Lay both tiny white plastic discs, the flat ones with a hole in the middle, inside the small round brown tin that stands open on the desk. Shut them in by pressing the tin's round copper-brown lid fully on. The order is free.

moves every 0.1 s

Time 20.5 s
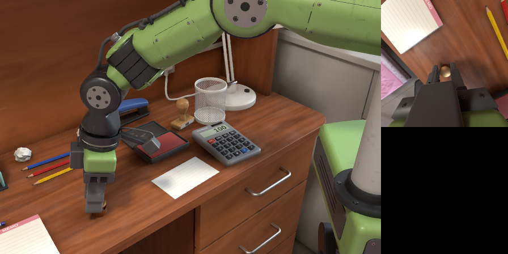C532 R453628383480598494474500596029e517533377

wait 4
R501500500
R501501500
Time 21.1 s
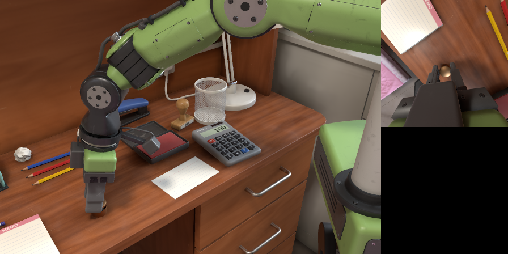C532 R453628383480598494474500596029e517533377

R502502500
R502502499500500501510
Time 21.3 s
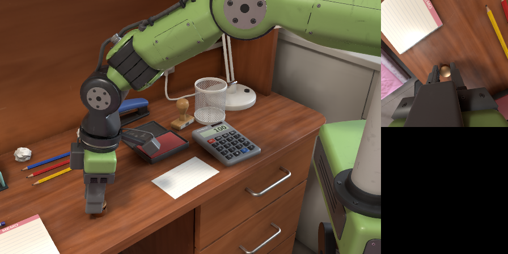C532 R453629384480598494474500596029e517533377

R502502499500500500507
R501500499500500500500
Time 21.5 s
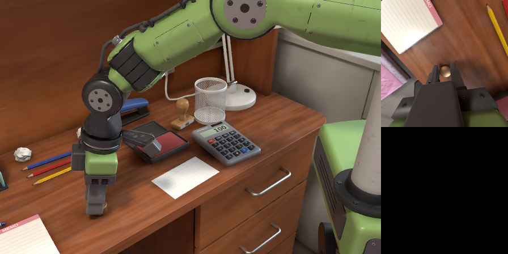C532 R453630384480598494474500596029e517533377

hold
hold
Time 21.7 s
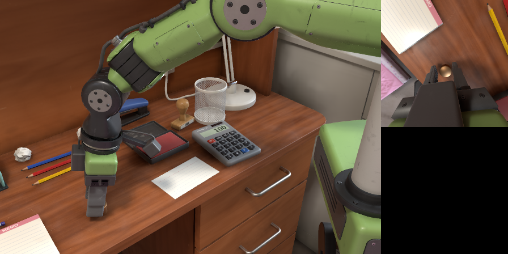C532 R453630383480598494474500596037e517534377

hold
R501498500
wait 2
R501495500
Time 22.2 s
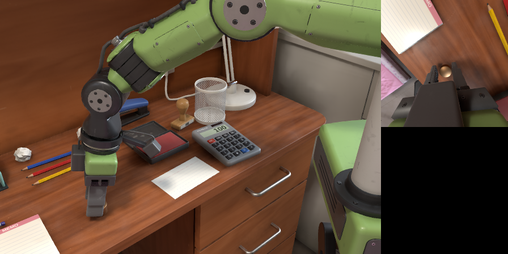C532 R453630383480598494474500596036e517534377

R500492500
R499493500
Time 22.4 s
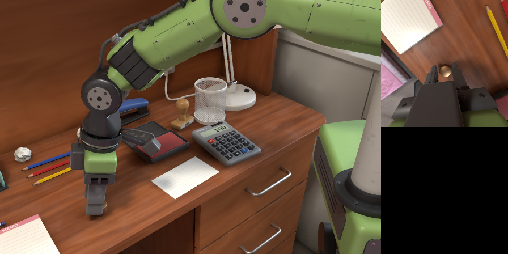C532 R453629384480598494474500596036e517533377

R498496499
hold
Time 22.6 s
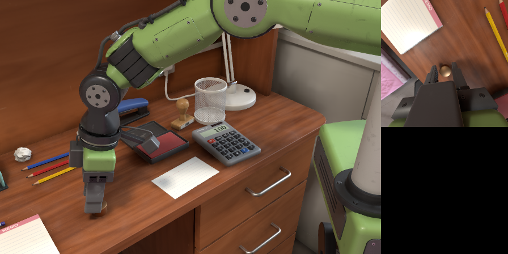C532 R453628384480598494474500596036e517533377

R500499499
hold
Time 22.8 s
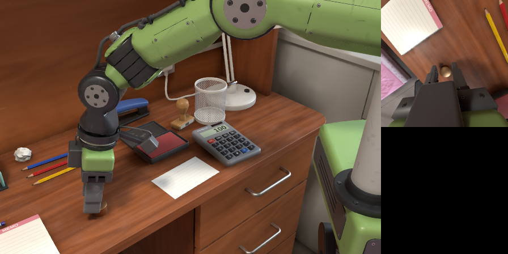C532 R452628383480598494474500596036e517533377

R501499500500500500464
hold
hold
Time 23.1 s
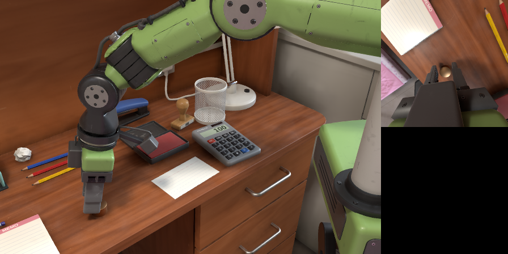C532 R452628384480598494474500596036e517534377

hold
hold
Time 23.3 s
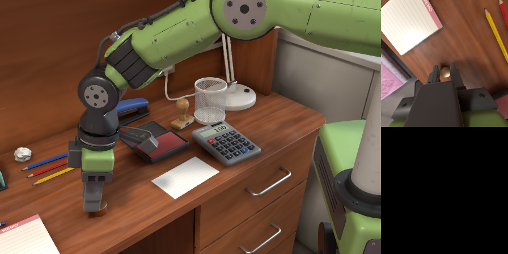C532 R452628384480598494474500596028e517534377

hold
hold
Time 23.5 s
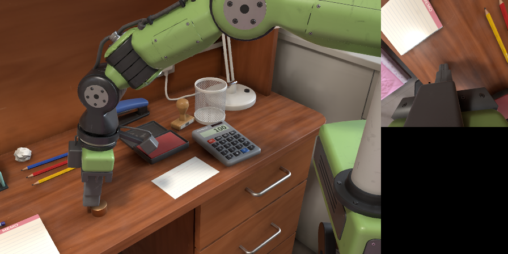C532 R452628384480598494474500596000e517534377

hold
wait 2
R501500499
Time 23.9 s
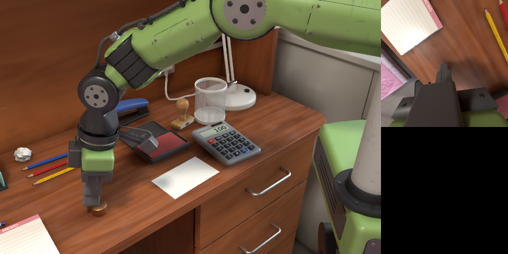C532 R452628384480598494474500596000e517534377

R501503499
R501505499
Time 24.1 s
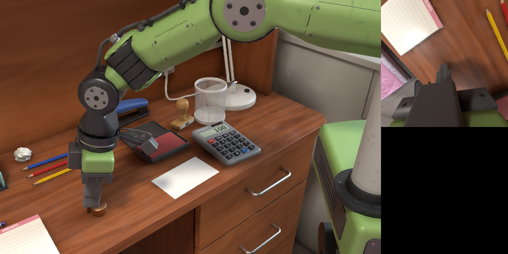C532 R452629383480598494474500596000e517534377

R501506500
R501509500
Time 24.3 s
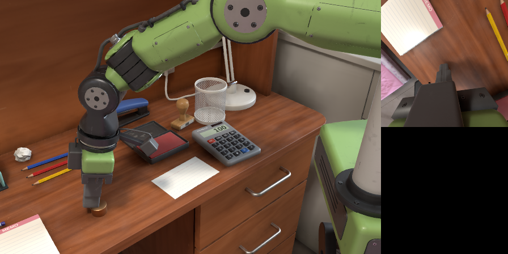C532 R452629383480598494474500596000e517535377

R502512500
R502513500
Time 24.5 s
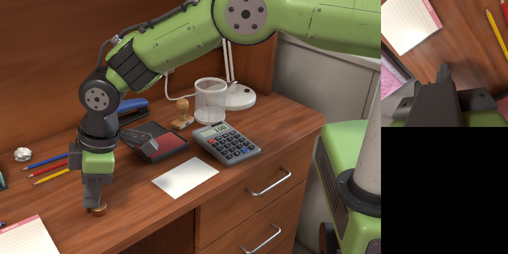C532 R452629383480598494474500596000e517535377

R502515500
R502516500
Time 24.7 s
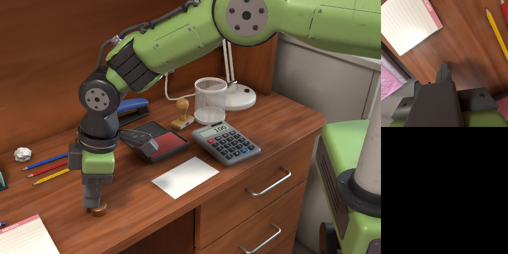C532 R452629383480598495474500596000e517536377

hold
hold
R502508499
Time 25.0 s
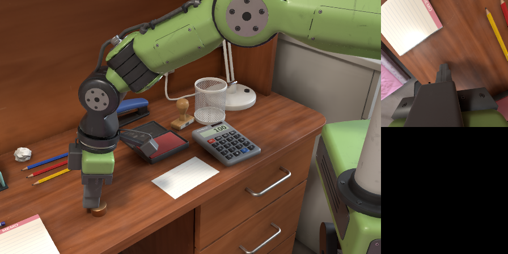C532 R452629384480598495474500596000e517536377

R503498500500500500540
R506482500
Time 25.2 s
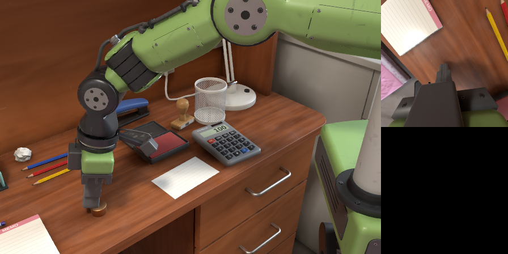C532 R452629384480598495474500596000e517535377

R510465502500500501540
R516453504500500501540
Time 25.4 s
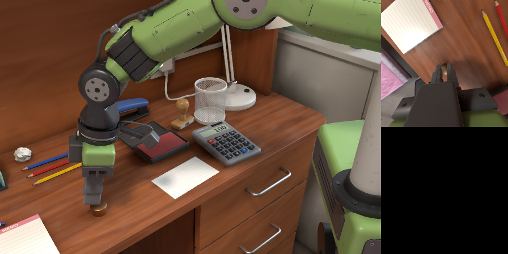C532 R453623384480598495474500596022e518528377

R522454505500500500540
R521464504500500499540
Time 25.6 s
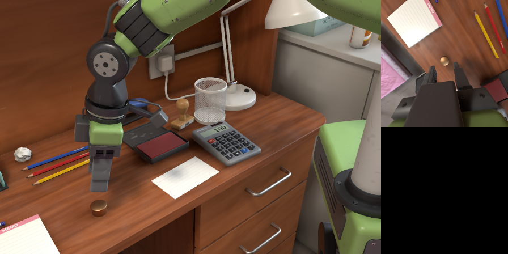C532 R458614385479598495474500596051e521518377

R517475503500500499540
R510487502500500500529
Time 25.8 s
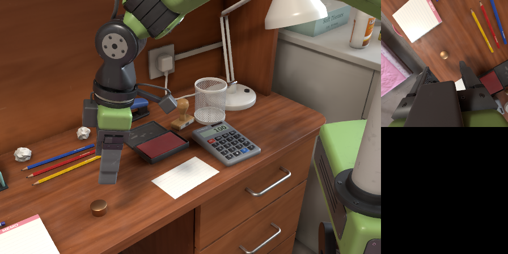C532 R461608386480598495474500596080e524512377

R504494501500500500500
hold
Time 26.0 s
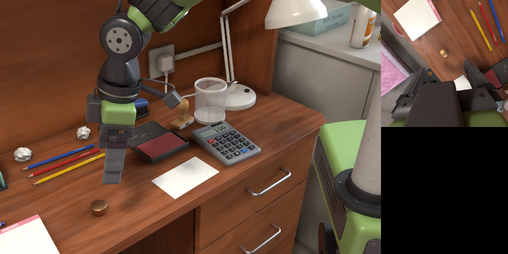C532 R462607386480598495474500596094e525510377

hold
hold
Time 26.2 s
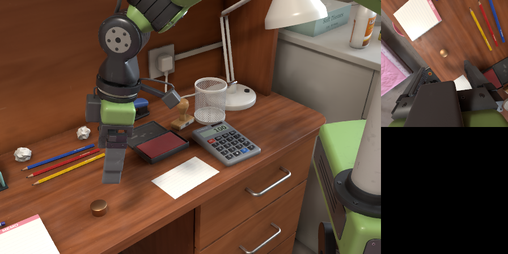C532 R462607386480598495474500596094e525510377

R501499499
hold
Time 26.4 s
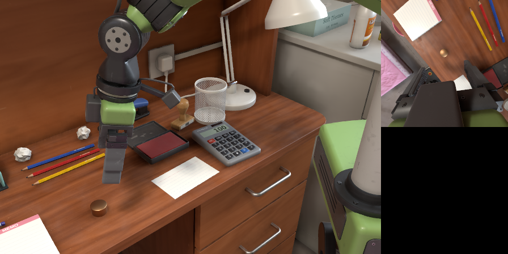C532 R462607386480598495474500596094e525510377

hold
hold
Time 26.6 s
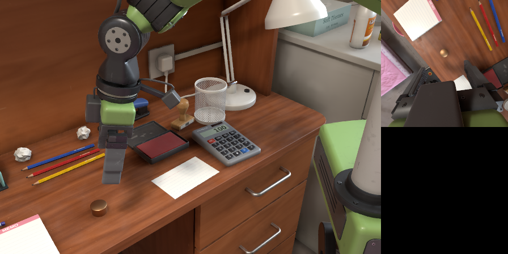C532 R462607386480598495474500596094e525510377

hold
hold
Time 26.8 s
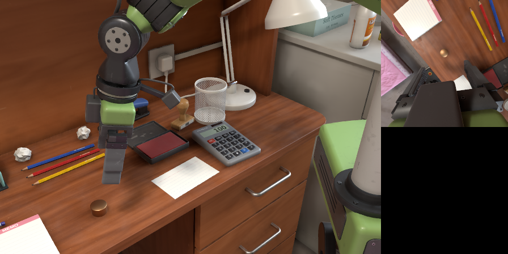C532 R462607386480598495474500596094e525510377

done
